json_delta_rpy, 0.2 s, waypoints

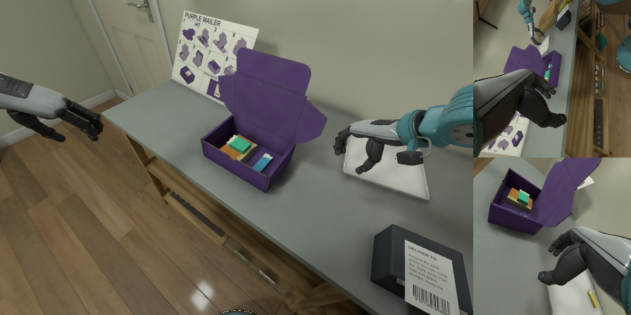R 486 -275 922, 0 0 -100, 93 37 -1, 49, tips 15 15 124, 21 79 125, 4 79 125. L 476 329 1010, 23 3 -97, -14 99 0, 50, tips 15 -15 124, 21 -79 126, 4 -80 125. Base. Head 0 49. Camera 182 0 1275, 66 0 -75, 0 -100 0

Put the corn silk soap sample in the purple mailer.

{"right": {"position": {"x": 69.1, "y": -117.7, "z": -20.8}, "rotation": {"roll": -0.3, "pitch": 0.0, "yaw": -18.9}, "thumb": {"thumb_x": 0.2, "thumb_y": 0.4, "thumb_z": 0.0}, "index": {"index_x": 0.0, "index_y": 0.2, "index_z": 0.0}, "middle": {"middle_x": 0.0, "middle_y": 0.1, "middle_z": 0.0}}, "left": {"position": {"x": 0.1, "y": -0.1, "z": -0.5}, "rotation": {"roll": 0.0, "pitch": 0.2, "yaw": -0.1}, "thumb": {"thumb_x": 0.0, "thumb_y": 0.1, "thumb_z": 0.0}, "index": {"index_x": 0.0, "index_y": 0.7, "index_z": 0.0}, "middle": {"middle_x": 0.0, "middle_y": -0.2, "middle_z": 0.0}}, "base": {"forward": 0.0, "left": 0.2, "turn_left": 0.0}}
